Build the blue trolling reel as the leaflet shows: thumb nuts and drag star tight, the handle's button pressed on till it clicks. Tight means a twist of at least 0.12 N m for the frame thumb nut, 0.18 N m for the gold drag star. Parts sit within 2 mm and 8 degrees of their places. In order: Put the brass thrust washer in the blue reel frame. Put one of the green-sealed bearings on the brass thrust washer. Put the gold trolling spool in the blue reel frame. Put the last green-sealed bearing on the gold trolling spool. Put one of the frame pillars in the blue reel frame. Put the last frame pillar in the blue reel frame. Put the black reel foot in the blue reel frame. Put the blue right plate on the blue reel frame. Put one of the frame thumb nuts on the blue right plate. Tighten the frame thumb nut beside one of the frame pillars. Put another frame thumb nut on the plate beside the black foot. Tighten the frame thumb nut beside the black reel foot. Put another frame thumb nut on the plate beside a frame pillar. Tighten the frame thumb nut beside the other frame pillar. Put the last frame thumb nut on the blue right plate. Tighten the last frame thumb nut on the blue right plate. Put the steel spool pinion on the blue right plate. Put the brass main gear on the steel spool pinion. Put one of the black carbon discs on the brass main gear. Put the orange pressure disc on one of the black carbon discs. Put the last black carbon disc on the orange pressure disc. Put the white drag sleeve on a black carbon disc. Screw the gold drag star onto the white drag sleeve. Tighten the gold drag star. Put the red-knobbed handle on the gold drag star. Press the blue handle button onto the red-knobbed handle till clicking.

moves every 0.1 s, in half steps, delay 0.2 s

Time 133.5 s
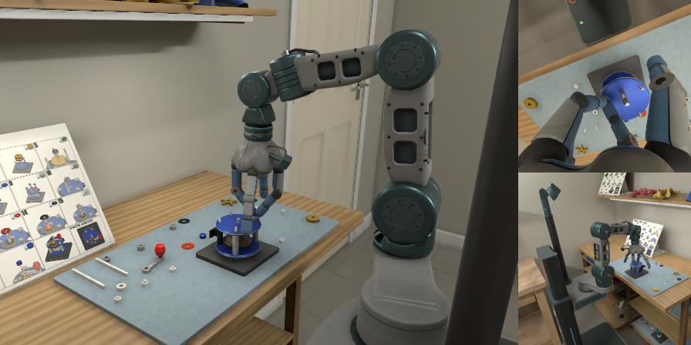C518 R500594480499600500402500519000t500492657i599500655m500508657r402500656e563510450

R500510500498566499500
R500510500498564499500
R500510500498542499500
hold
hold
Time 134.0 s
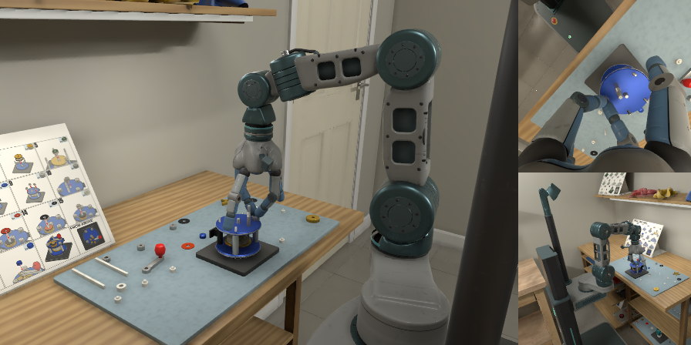C518 R500594480499600500420499560000t500492657i598500656m500508657r402500656e563510449

hold
R500506500
R500502500m500467474
Rt500516489i506500497m500475482r493500497
Rt500503496i516500490m500493494r485500491
Rt500493500i520500487m500506500r480500488
Rt500492501i518500488m500509501r483500488
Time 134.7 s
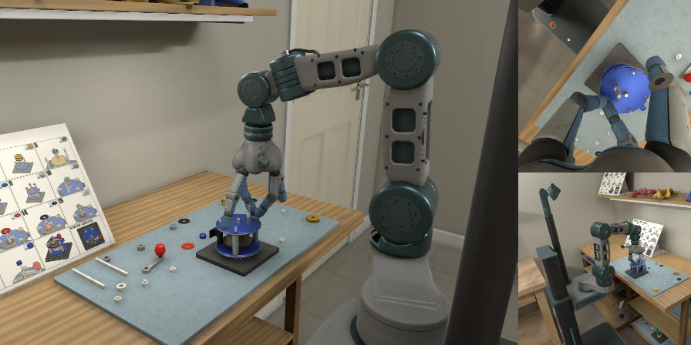C518 R500594480500600500422500562000t500492657i599500655m500508657r402500655e563510449

Rt500492502i511500492m500510502r485500489
Rt500497501i508500494m500509502
Ri505500496m500503500
Rm500499500
hold
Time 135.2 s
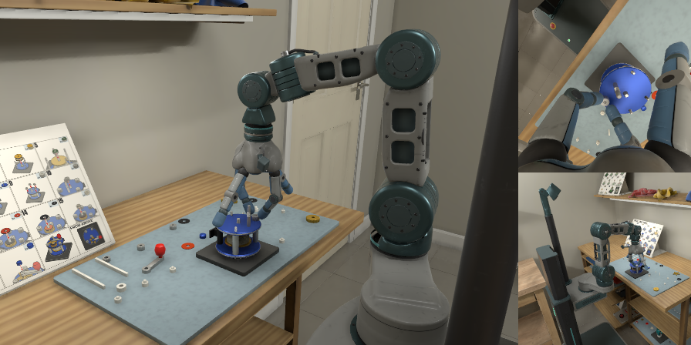C518 R500594479500600499422500563014t500484658i621500641m500517658r378500640e563510449

hold
R496478502
R486460505500498500500t500494500m500505500
R459464519500490500500t500493500m500507500
R430480535501482498500
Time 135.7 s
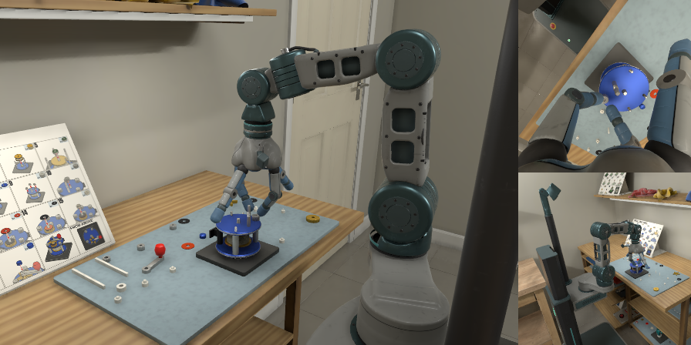C518 R500591480499600499422500563013t500484658i624500638m500516658r376500638e563510449

R409494547501480498500
R403502548502478501500
R404514546502478501500
R407526546502478501500
R407536546502478501500e407538539
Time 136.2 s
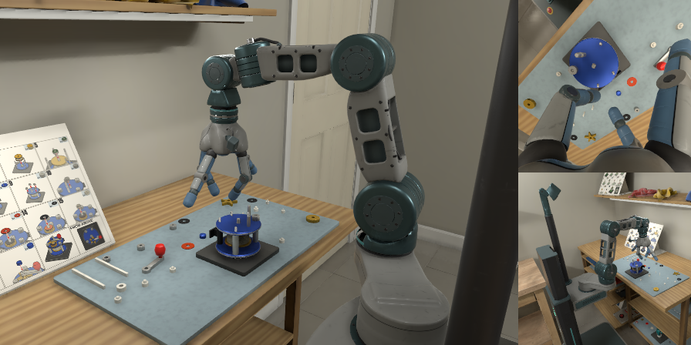C518 R480587490500600499413500549027t500477658i624500638m500523658r376500638e546512456

R410540545502480501500e410546538
R412542545502480501500e412548535
R418542541502482501500e419548530
R439544529503486502500
R465546517503492502500
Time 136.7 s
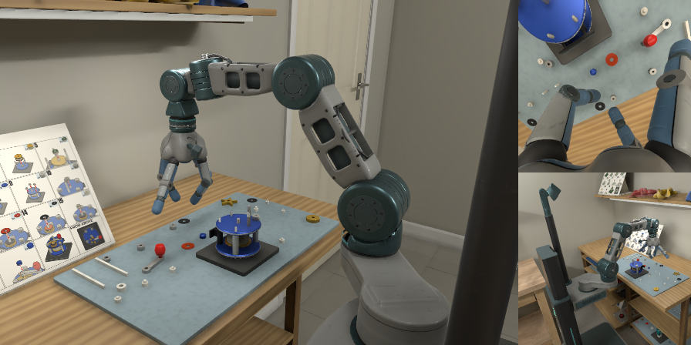C518 R456597501501600499405501532027t500477658i624500638m500523658r376500638e521523466

R487538508
R495528504
R498516499
hold
hold
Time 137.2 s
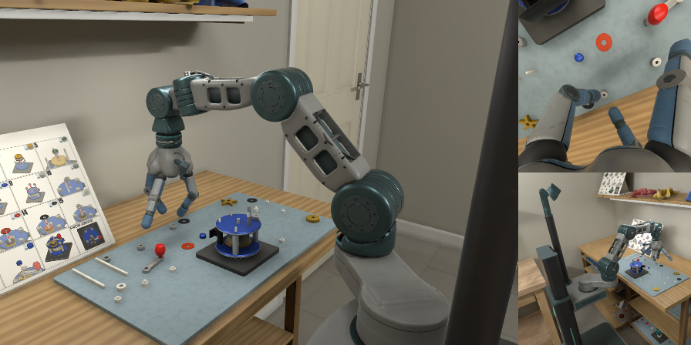C518 R449606505500600500404500527027t500477658i624500638m500523658r376500638e512529470

hold
hold
R502516501
R502534504
R502536504
R502526501
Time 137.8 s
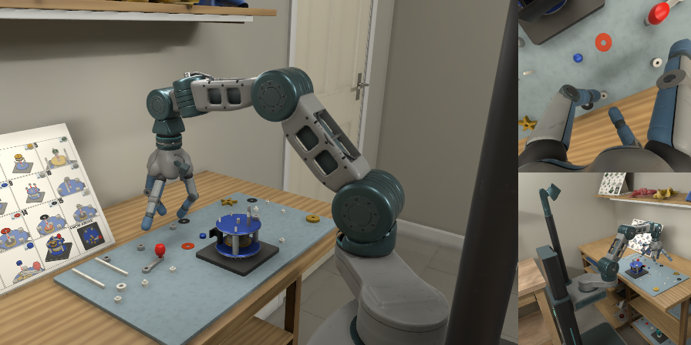C518 R449607505500600500404499527027t500477658i624500638m500523658r376500638e512529470

R501514498
hold
hold
hold
hold
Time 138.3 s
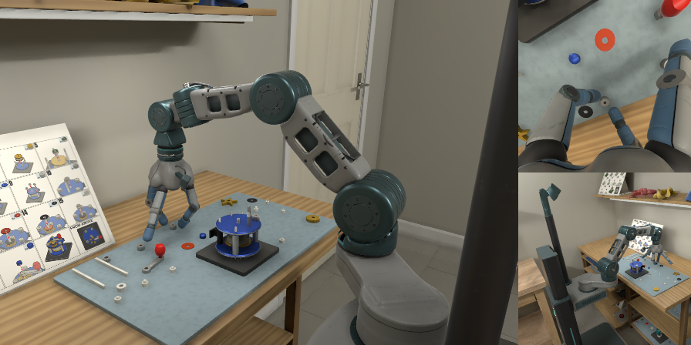C518 R450613505500600500404499527027t500477658i624500638m500523658r376500638e511531471

Rt500505500m500494500
hold
Rt500506500m500494500
Rt500506500m500494500
Rt500506500m500494500
Rt500506500m500494500
Rt500506499m500498499
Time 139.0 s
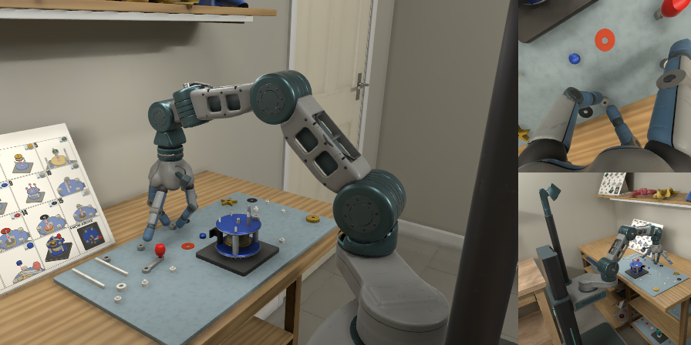C518 R450613505500600500404500527014t500484658i624500638m500517658r376500638e511531471

Rt500505497i499500501m500491495r501500501
Ri497500502r503500502
Rt500505497i496500503m500490495r504500503
Rt500504498i495500504m500493497r505500504
Rt500505498i494500505m500492496r506500505
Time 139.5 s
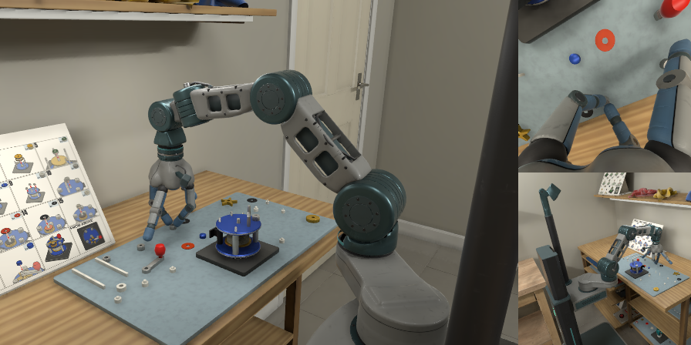C518 R450613505500600500404499527000t500491656i623500639m500509656r377500639e511531471

Rm500491496
Rt500506497i494500505m500490495r506500505
R500496500t500507497i493500505m500488494r507500505
R500492500t500508496i493500505m500487493r507500505
R500486500500498500500
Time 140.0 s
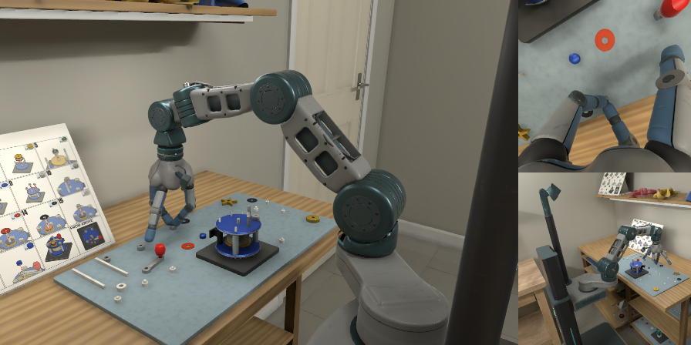C518 R450613505500600500404499527000t500491656i616500645m500509656r384500645e511531471

R500480500t500509495i494500504m500485491r506500504
R502472497500496500500t500510494i495500503m500484490r505500503
R508464493500490500500
R517458483500476500500t500511493i496500502m500482488r504500502
R530454472498460499500i496500502r505500502
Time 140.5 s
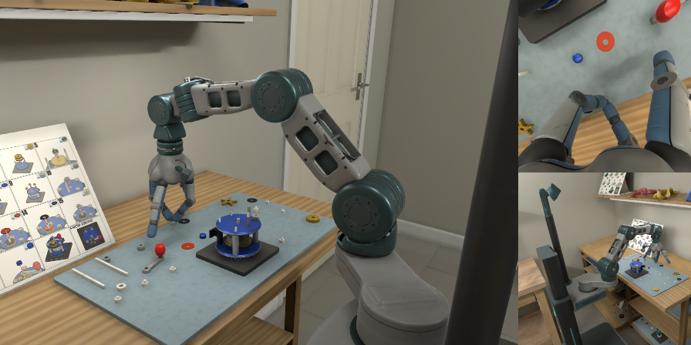C518 R450609505500600500403500525000t500491656i607500651m500508656r393500651e512529470

R540448462498446499500i495500502r505500503
R546444457501438498500i495500502r505500503
R548444455501434498500i495500502r504500502
R549444454498434499500
R548444455498434499500
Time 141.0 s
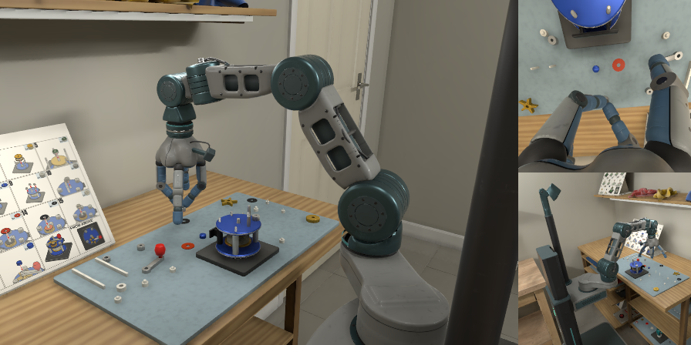C518 R458596497500600501401500487000t500491656i600500654m500508656r399500655e522522464

R548444455498434499500
R549448454500434497500
R550456452500434497500
R549484454498434499500
R544514458498438499500
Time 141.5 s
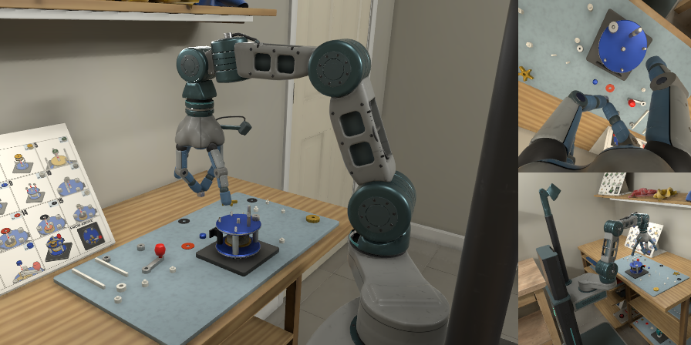C518 R471582485500600501426500432000t500491656i598500655m500508656r402500656e537514457

R531538471498456499500
R516546485498478499500
R506540495498492499500
R501528498
R500514500
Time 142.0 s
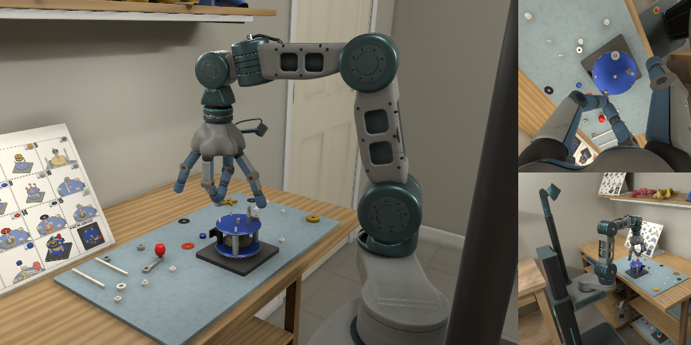C518 R480586476500600500463500407000t500491656i598500655m500508656r402500656e548512453

hold
R500500500
hold
hold
R500502500502500501500
R500506500
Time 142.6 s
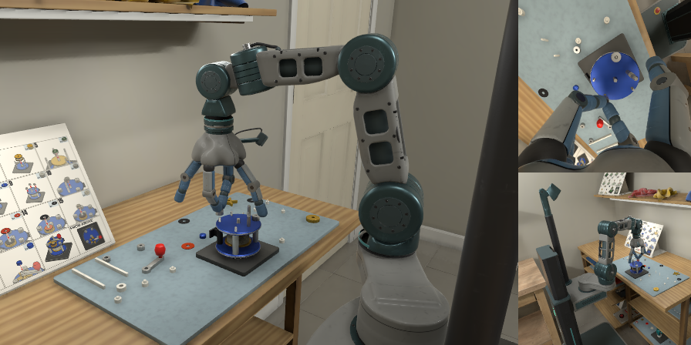C518 R481590476500600500464500407000t500491656i598500655m500508656r402500656e547512453

R500508500
R500510500
R500510500
hold
R500504500
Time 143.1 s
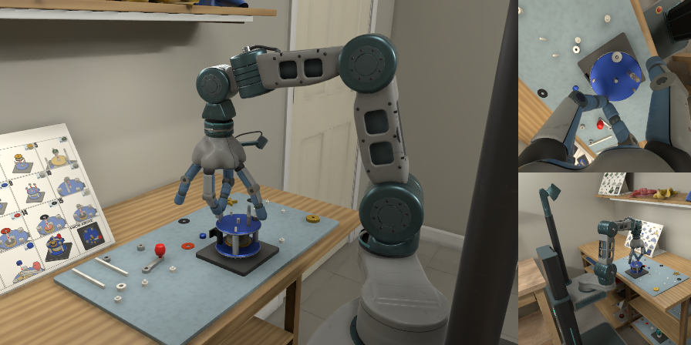C518 R481592476500600500464500407000t500491656i598500655m500508656r402500656e548512453

hold
hold
hold
hold
R500504500500506500500
R500506500500518500500
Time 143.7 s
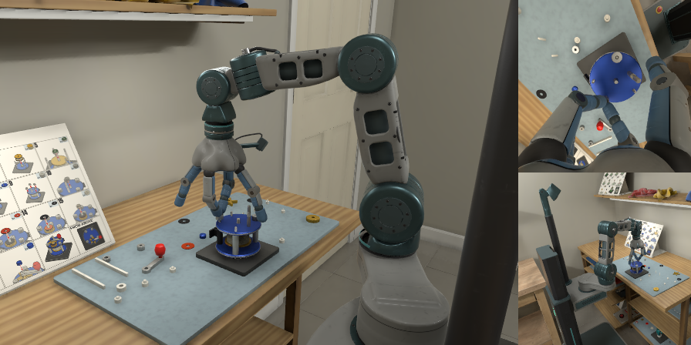C518 R481592476500600500464500407000t500491656i598500655m500508656r402500656e547512453

R500506500500558500500e502508504
R500502500500598500500
R500502500500620500500
R499502502500624500500
R500502500500624500500
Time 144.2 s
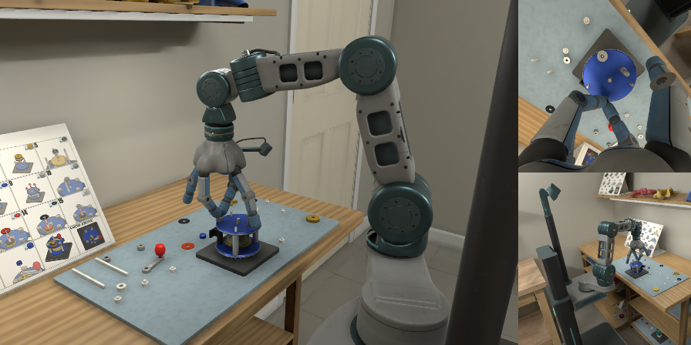C518 R481593476500600500431500428000t500491656i598500655m500508656r402500656e547513453

R502502501499624502500
R502502501499624502500
R500502500500624500500
R500502500500622500500
R500502500500622500500
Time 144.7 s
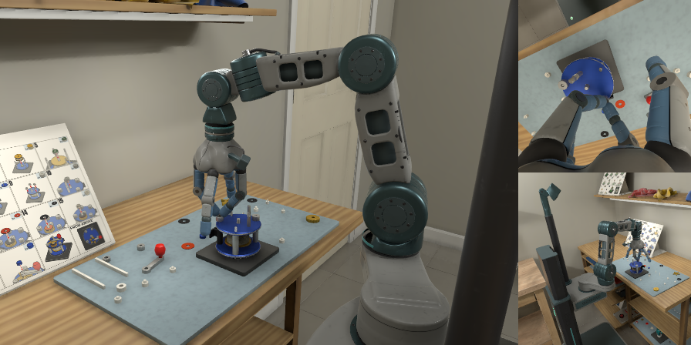C518 R481593476500600500409500542000t500491656i598500655m500508656r402500656e547512453

R500502500500622500500
R500502500500622500500
R500502500499622502500
R500502500499624502500e505504504
R500502500500624500500
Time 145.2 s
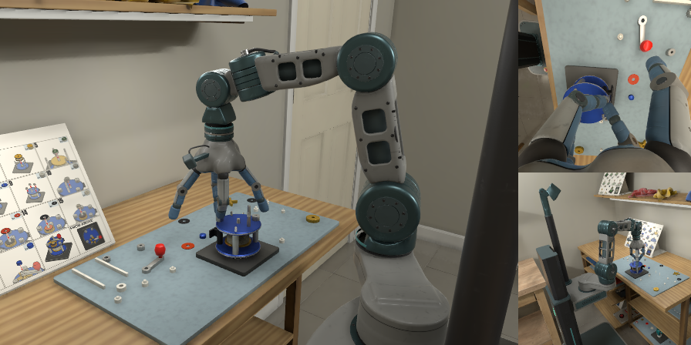C518 R481593476500600500498500600000t500491656i598500655m500508656r402500656e547511453

R501502498500622500500
R500502500500622500500
R500502500500614500500m500482489
R500500500500568500500t500508496i507500497m500487493r493500497
R500500500500510500500t500500499i514500492m500497498r485500491
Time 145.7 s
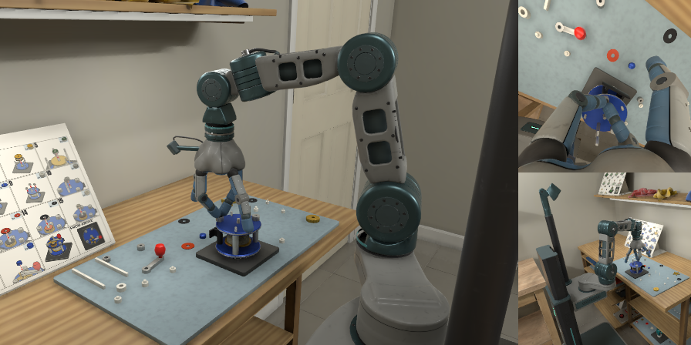C518 R481593476500600500584500555000t500491656i598500655m500508656r402500656e547512453

R500500500500446500500t500495501i520500488m500505501r481500488
R500498500500400500500t500494501i515500490m500506501
R498498499500380500500t500495502i512500491r487500490
R500500500500378500500t500498501i509500492r491500493
R500500500500378500500r493500494
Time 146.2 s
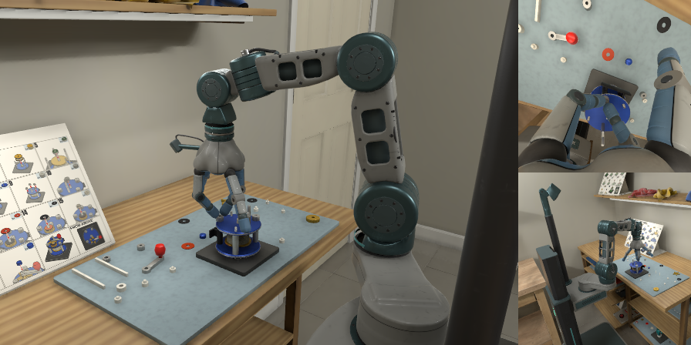C518 R481593476500600500579500561004t500488656i615500646m500511656r386500646e547512453

R500500500500376500500
R500500500500376500500i502500499
R500500500500378500500
R500500500500378500500
R500500500500378500500
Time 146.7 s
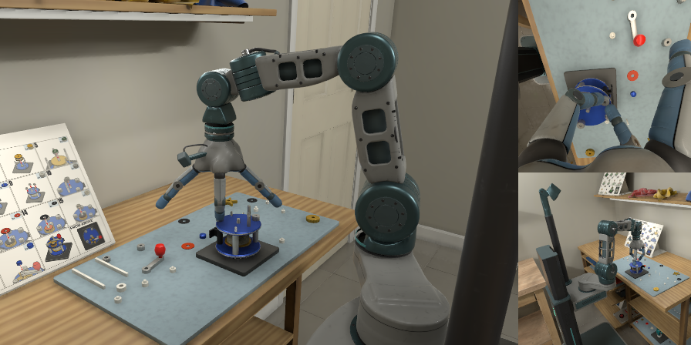C518 R481593476500600500480500598010t500485657i624500638m500514657r376500638e547512453

R500500500500378500500e502506504
R500500500501378498500
R500500500501378498500
R497500500500376500500
R500500500500378500500
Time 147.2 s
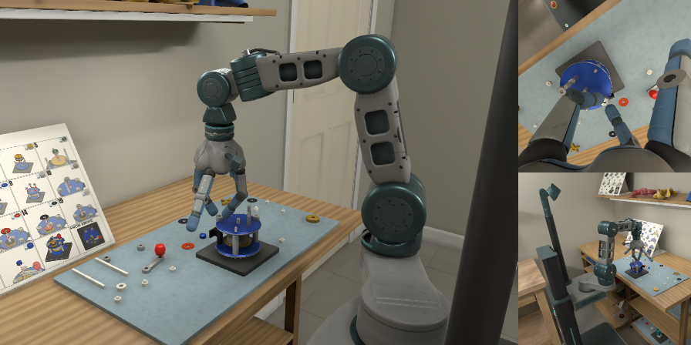C518 R481593476500600500403500525010t500486657i624500638m500514657r376500638e547512453

R502500501500378500500t500505500m500496500
R500500500500378500500
R498502499500386500500t500505500m500496500
R500502500502434501500t500505500m500495500
R498502499502490501500t500505500m500495500
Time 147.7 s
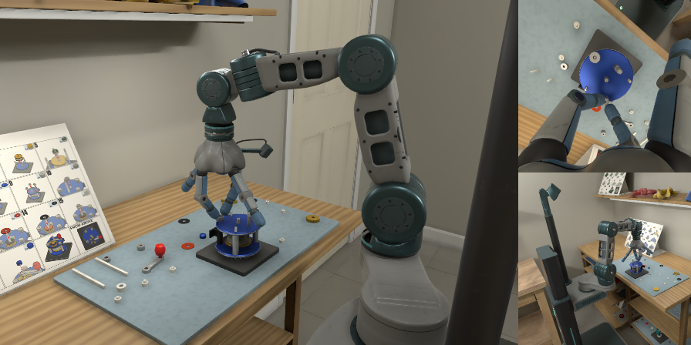C518 R481593476500600500436500423004t500489658i624500638m500512657r376500638e547512453

R498502499500554500500m500495500
R498504499500600500500t500506497i499500501m500492496r502500502
R501504498500622500500t500512494i496500504m500484491r506500505e500506503
R501504498500626500500t500517490i493500506m500477485r507500506
R501504498497624500500i493500506r507500506
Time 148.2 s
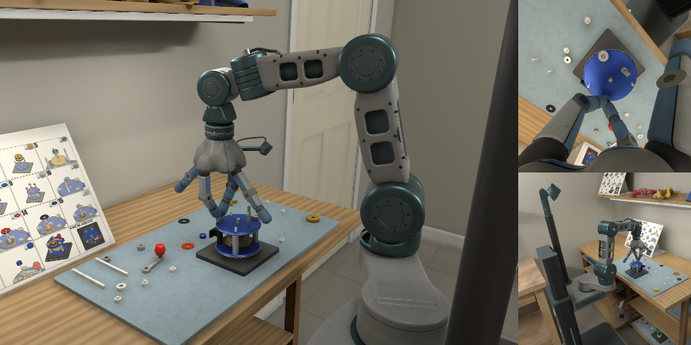C518 R481593476500600501431500428000t500492658i624500638m500508658r376500638e548512453

R498504499497624500500t500516490i493500506r507500505
R498504499500624500500i493500505r507500505
R498504499500626500500i493500505r507500505
R498504499499626502500i493500505r507500505
R498504499499626502500i493500505r507500505
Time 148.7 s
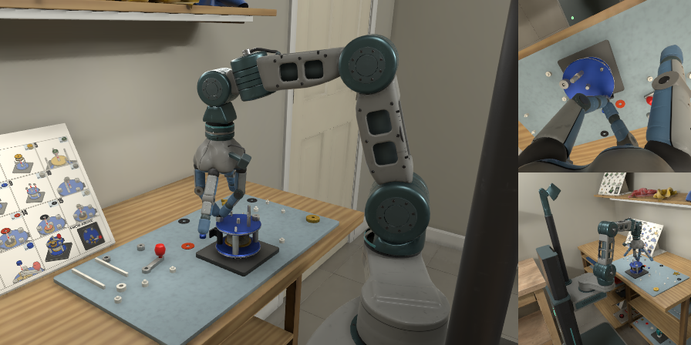C518 R481593476500600501405500530000t500493658i615500646m500509658r386500646e548512453

R498504499500624500500i493500504r507500504
R497504500500624500500i497500502
R497506500500624500500
R497506500499626502500i498500501r504500502
R499506502499626502500i499500500r505500502e503504502
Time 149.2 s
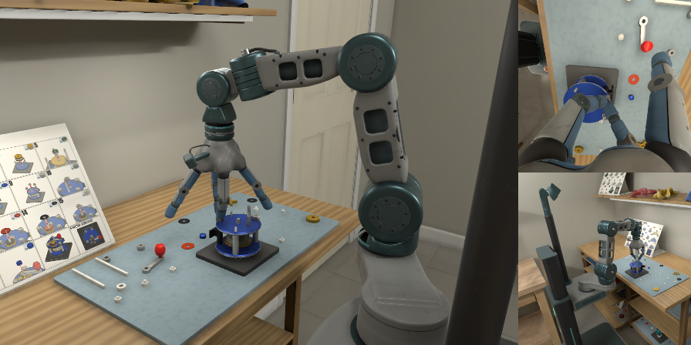C518 R481593476500600500486500599000t500493658i605500652m500508658r396500653e547512453

R499506502502626501500
R499506502500626500500i498500501r504500502
R499506502500616500500i497500501
R499504502500570500500t500511493i503500498m500484489r494500497
R499504502500520500500t500501497i514500491m500496496r485500491
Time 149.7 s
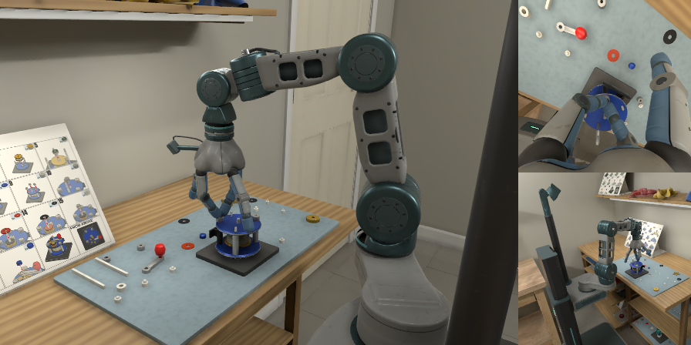C518 R481593476500600500583500555000t500493658i604500653m500509658r401500655e547512453

Rt500494499i518500488m500504499r481500488
Rt500493500m500506500r482500488
Ri509500492r485500489
Ri506500494m500506501
Ri504500496
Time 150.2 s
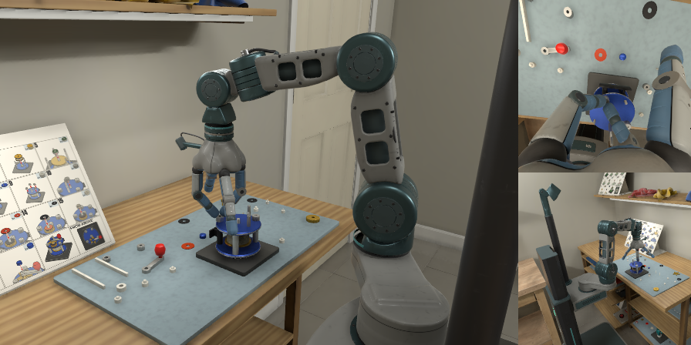C518 R481593476500600500595500530002t500489657i618500644m500510656r385500645e547512453

R500500500500472500500m500501500
R500498500500426500500m500499500
R500498500500390500500
R501500498500378500500
R500500500500378500500
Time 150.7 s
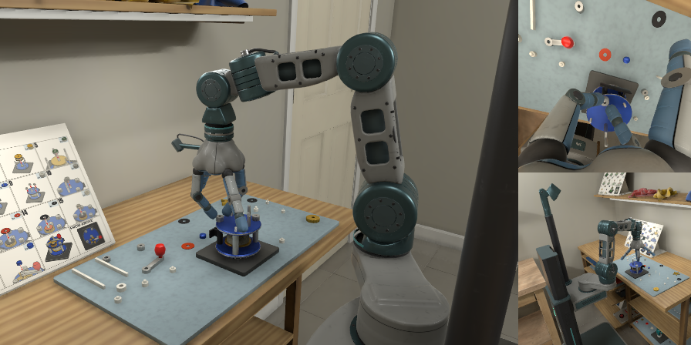C518 R481593476500600500585500552011t500486658i624500638m500515657r376500638e547512453

R502500501500378500500
R502500501500378500500
R500500500500378500500
R500500500501378498500
R500500500501376498500
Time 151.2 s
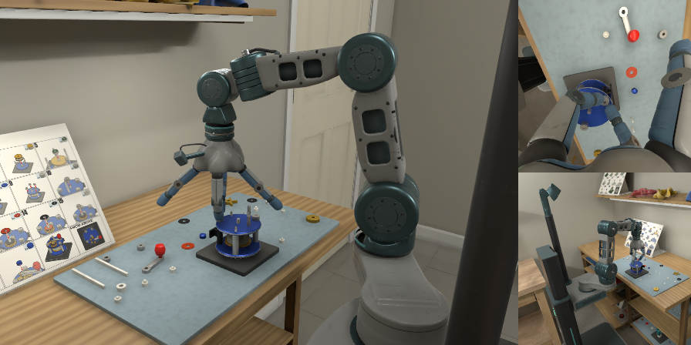C518 R481593476500600500491500600010t500486658i624500638m500514657r376500638e547512453

R500500500500376500500
R500500500500378500500
R500500500500378500500e502504504
R498500499500378500500
R500500500500378500500
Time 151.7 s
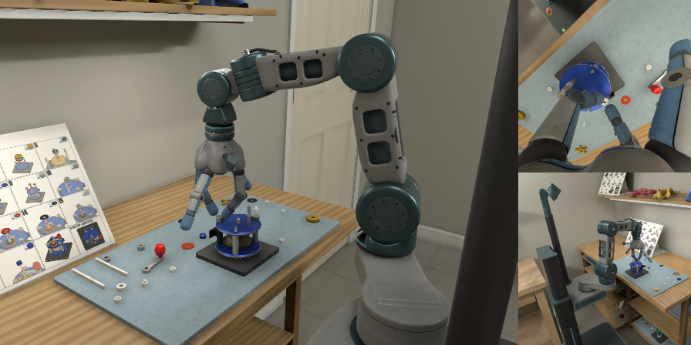C518 R481593476500600500406500535010t500486658i624500638m500514657r376500638e547512453

R498500499500378500500
R500500500501378498500t500505500m500495500
R500502500502378501500
R500502500502408501500t500505500m500495500
Rt500506500m500495500
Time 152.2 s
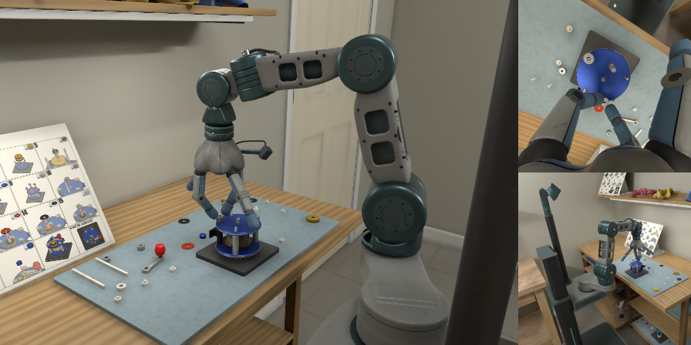C518 R481593476500600500428500431008t500486658i624500638m500514657r376500638e547512453

R500502500501524498500t500503498m500496498
R500504500498580499500t500508495i497500503m500488493r502500502
R498504499500614500500t500513492i495500505m500480488r506500505e499504502
R500502500500624500500t500515492i493500506m500478487r507500506
R500502500500626500500i493500505r507500506
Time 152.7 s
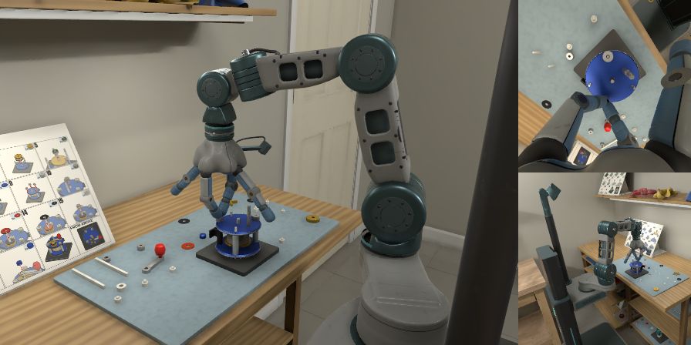C518 R481593476500600500439500420000t500492657i623500638m500508657r376500638e547512453

R500504500500626500500i493500505r507500505
R500504500500624500500i493500505m500478486r507500505
R500504500499624502500i493500505r507500505
R500504500499624502500i493500505r507500505
R500504500500624500500i493500505r507500505
